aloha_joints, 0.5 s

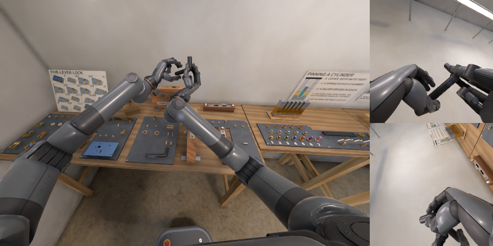R joints 40 13 -34 99 113 74 24, 680 -71 401, 69 7 72, 45 -82 -36, 9, tips 17 33 122, 25 59 124, 6 59 124, -14 42 56. L joints 54 42 -39 88 135 -3 -44, 733 -19 363, 45 -83 -32, -51 6 -86, 33, tips 17 -21 124, 26 -71 125, 6 -71 124, -13 -40 65. Torso joints 704. Base. Camera 131 -6 612, 70 -5 -71, -7 -100 0
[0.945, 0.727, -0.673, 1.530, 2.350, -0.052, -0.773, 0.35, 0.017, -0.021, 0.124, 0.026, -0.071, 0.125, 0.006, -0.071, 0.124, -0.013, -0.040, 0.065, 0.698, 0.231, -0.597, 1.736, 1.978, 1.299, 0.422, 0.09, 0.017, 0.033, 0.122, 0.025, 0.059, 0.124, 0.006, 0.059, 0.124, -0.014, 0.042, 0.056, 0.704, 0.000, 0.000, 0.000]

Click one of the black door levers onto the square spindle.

[0.909, 0.837, -0.660, 1.630, 2.377, -0.044, -0.733, 0.34, 0.017, -0.023, 0.124, 0.026, -0.072, 0.125, 0.006, -0.071, 0.124, -0.013, -0.040, 0.067, 0.698, 0.231, -0.597, 1.737, 1.977, 1.300, 0.422, 0.00, 0.022, 0.069, 0.103, 0.023, 0.039, 0.115, 0.006, 0.037, 0.112, -0.013, 0.042, 0.057, 0.704, 0.000, 0.000, 0.000]
